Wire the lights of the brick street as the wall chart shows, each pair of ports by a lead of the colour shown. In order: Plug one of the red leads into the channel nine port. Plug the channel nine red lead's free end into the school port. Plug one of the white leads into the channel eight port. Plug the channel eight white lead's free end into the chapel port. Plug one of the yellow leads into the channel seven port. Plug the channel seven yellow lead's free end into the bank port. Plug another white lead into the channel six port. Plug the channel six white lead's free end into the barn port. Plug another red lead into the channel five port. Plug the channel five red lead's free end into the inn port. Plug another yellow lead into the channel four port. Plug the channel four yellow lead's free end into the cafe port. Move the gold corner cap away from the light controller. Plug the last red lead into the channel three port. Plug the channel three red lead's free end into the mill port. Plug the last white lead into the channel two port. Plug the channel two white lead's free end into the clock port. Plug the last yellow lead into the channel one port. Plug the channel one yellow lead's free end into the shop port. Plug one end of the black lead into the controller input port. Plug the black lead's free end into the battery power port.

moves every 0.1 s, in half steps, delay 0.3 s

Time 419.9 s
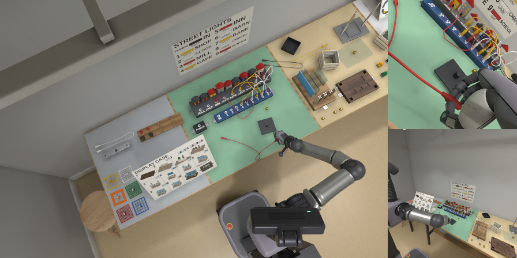C574 R581910346492600495461501592000t513530588i516547591m505538553r491536547e640820290

R502538498500552494500e476638447
R502528496500540496500e474604459
R500518498500528498500e477572471
R500510498500516498500e485542481
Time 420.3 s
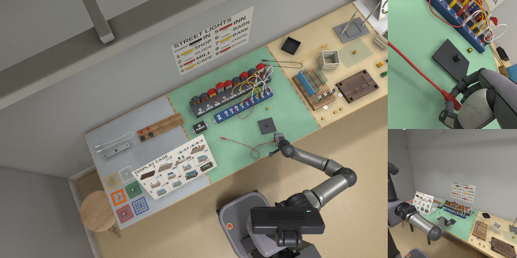C574 R581920347499600500492500600000t515530589i516547591m505538553r491536547e640845284

Re492520492
hold
hold
hold
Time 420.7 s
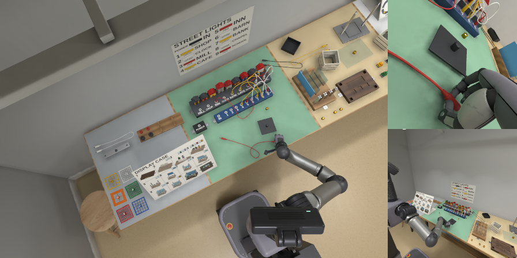C574 R581924347500600500511500599000t516530589i516547591m505538553r491536547e637860278

hold
hold
R498500500
hold
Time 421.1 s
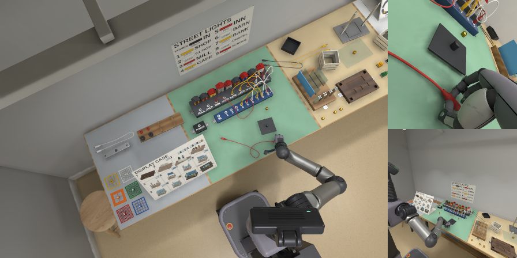C574 R581924347500600500513500599000t516530589i516547591m505538553r491536547e636861278

hold
Rt501511495i502488492
Rt500502499i500497499
Rt500499500i499501500
Rt501498500i499502500
Rt501497500i500503499
Rt500495501i499506500m500500501r500499501
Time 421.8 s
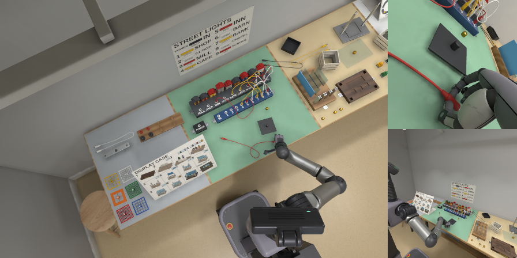C574 R581924347500600500512500599001t515529589i516547591m505538553r491536547e636861278

Rt499494501i499506500m500499505r500499504
Rt499498501m500498506r500498505
Rm500499506r500498506
Rt499501500m500500505r500499504
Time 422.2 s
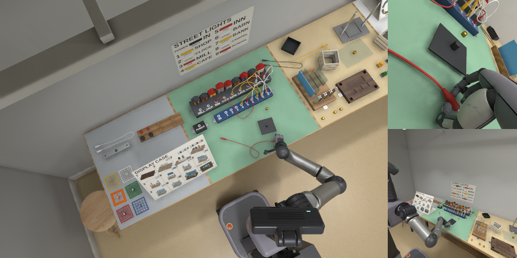C574 R581924347500600500512500599007t516525589i515551591m505538553r491536547e636861278

R498498500r500500503
R498494500
R498484500r500500501
R498468500
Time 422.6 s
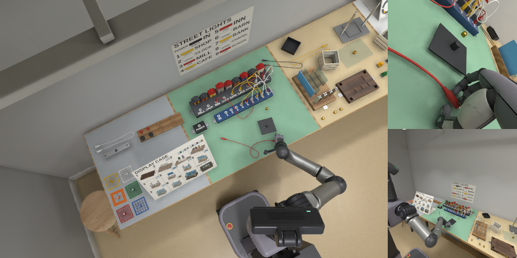C574 R581924347500600500512500599010t515523590i514556591m505536561r491534554e636861278

R498450498
R498430500502502500500
R496424500e517454513
R496432500e514460511
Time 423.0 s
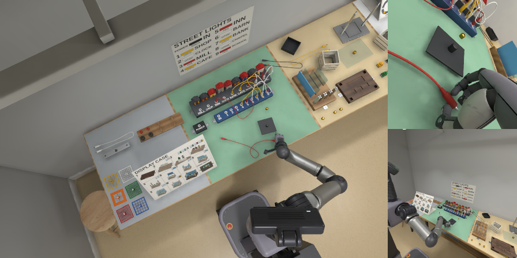C574 R581921347500600500513500599010t514523590i514556591m505536562r491534555e637859278

R496450500e510472506
R498470500
hold
R498494500
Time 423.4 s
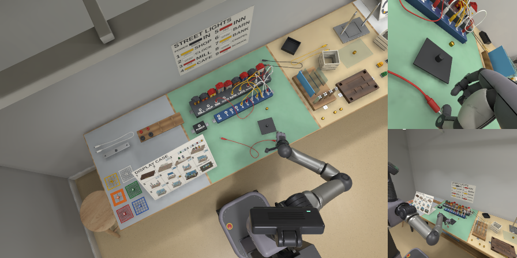C574 R581910347500600501513499599010t514523590i514556591m505536562r491534555e639852280

hold
hold
hold
B500499506
